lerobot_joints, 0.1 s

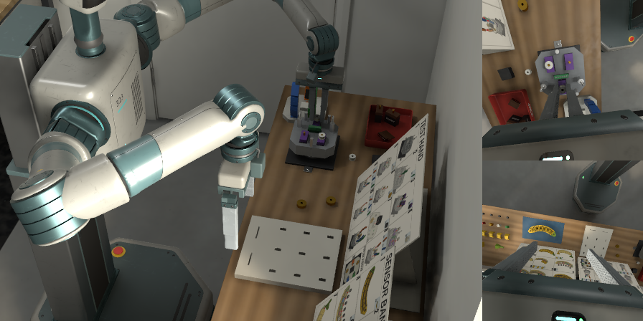R joints 147 56 -122 108 -57 98 -134, 483 -360 414, 0 0 -100, 0 100 0, 128. L joints 94 59 -100 112 89 -83 143, 549 342 104, 1 0 -100, -100 1 -1, 18. Torso joints 642. Base. Camera 702 -1270 1435, -17 71 -68, 98 22 -1
{"right_j1.pos": 147.1, "right_j2.pos": 55.6, "right_j3.pos": -122.1, "right_j4.pos": 107.8, "right_j5.pos": -56.8, "right_j6.pos": 97.9, "right_j7.pos": -134.4, "right_grip.pos": 100, "left_j1.pos": 93.8, "left_j2.pos": 58.9, "left_j3.pos": -100.3, "left_j4.pos": 112.5, "left_j5.pos": 88.6, "left_j6.pos": -82.6, "left_j7.pos": 143.1, "left_grip.pos": 14, "t1.pos": 641.9, "forward.pos": 0.0, "left.pos": 0.0, "turn_left.pos": 0.0}

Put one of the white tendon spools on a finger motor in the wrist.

{"right_j1.pos": 146.9, "right_j2.pos": 55.4, "right_j3.pos": -122.1, "right_j4.pos": 107.6, "right_j5.pos": -56.8, "right_j6.pos": 97.9, "right_j7.pos": -134.5, "right_grip.pos": 100, "left_j1.pos": 92.5, "left_j2.pos": 58.9, "left_j3.pos": -100.7, "left_j4.pos": 112.2, "left_j5.pos": 87.7, "left_j6.pos": -81.5, "left_j7.pos": 143.0, "left_grip.pos": 0, "t1.pos": 641.7, "forward.pos": 0.0, "left.pos": 0.0, "turn_left.pos": 0.0}
